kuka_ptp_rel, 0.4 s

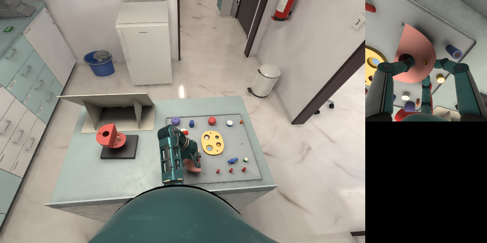R joints -3 12 88 -41 -103 -90, 442 -52 924, 0 0 -100, 9 100 0, 38, tips 0 -33 152, 21 12 150, -22 13 151. Torso joints 837. Base. Head -5 54. Camera 103 -6 1722, 58 -5 -81, -9 -100 0

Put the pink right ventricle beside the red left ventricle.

PTP_REL {A1 -0.24, A2 -0.04, A3 0.00, A4 -0.19, A5 0.17, A6 -0.17}
GRIP(21.9)
SET_thumb({thumb_x 0.0, thumb_y -1.0, thumb_z 0.7})
SET_index({index_x 3.6, index_y -0.3, index_z 2.7})
SET_middle({middle_x -4.2, middle_y -1.0, middle_z 3.1})
